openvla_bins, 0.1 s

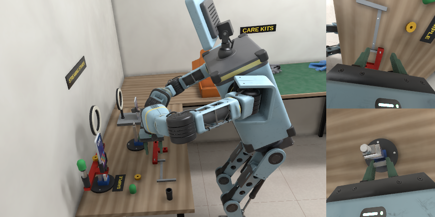R -128 153 1537, -36 83 44, 0 -47 88, 29. L -44 208 1342, 9 88 47, -100 8 5, 58. Base. Camera 1703, -9 -88 -47

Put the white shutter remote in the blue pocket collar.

128 130 129 128 128 128 2 128 128 128 128 128 128 135 128 128 128
